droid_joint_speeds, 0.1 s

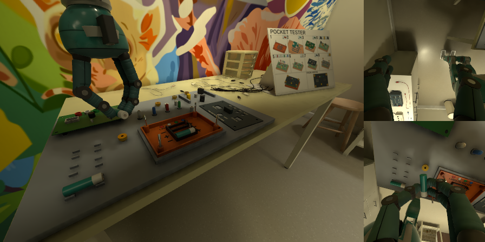R joints 109 49 -79 107 -83 84 -31, 429 -58 100, -13 0 -99, 37 -93 -5, 10, tips 0 -15 145, 12 12 147, -12 12 147. L joints 67 131 -28 95 -55 105 -85, 338 506 386, 0 0 -100, 0 -100 0, 126, tips 0 75 145, 12 -74 147, -12 -74 147. Torso joints 396. Base. Head -31 31. Camera 174 -47 205, 73 -44 -51, -52 -86 0

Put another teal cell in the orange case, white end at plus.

[-0.04, 0.36, -0.05, 0.13, 0.21, -0.01, 1.52, 1.00, 0.000, 0.000, 0.000, 0.000, 0.000, 0.000, 0.000, 0.000, 0.000, 0.00, 0.00, 0.01, -0.01, 0.00, 0.01, 0.00, 0.00, 0.000, 0.000, 0.000, 0.000, 0.000, 0.000, 0.000, 0.000, 0.000, -0.003, 0.000, 0.000, 0.00, 0.00, 0.00]
